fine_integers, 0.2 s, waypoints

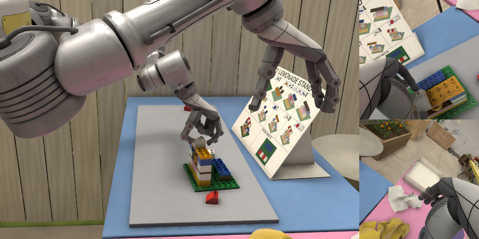R 689 -400 352, 0 0 -100, 100 0 0, 104, tips 9 -10 133, 25 112 135, 7 113 135, -11 113 131. L 595 -24 113, -16 -7 -98, -97 -18 17, 25, tips 15 -22 122, 17 -79 123, 7 -47 76, -11 -44 67. Base. Camera 447 -998 538, 9 94 -34, 100 -8 2
68918,-39960,35219,-22188,-22203,12,10370,876,-997,13307,2489,11225,13492,652,11269,13534,-1138,11310,13134,59488,-2356,11322,22957,-19038,-1155,2473,1502,-2186,12159,1686,-7895,12272,696,-4662,7611,-1071,-4427,6747,0,0,0

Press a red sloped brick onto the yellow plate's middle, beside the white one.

68923,-39924,35184,-22198,-22213,9,10370,877,-993,13308,2491,11221,13493,655,11266,13535,-1140,11305,13136,59488,-2356,12322,22979,-19062,-1109,2500,1471,-2152,12155,1711,-7853,12258,697,-4698,8000,-1072,-4337,7076,5,-53,-2
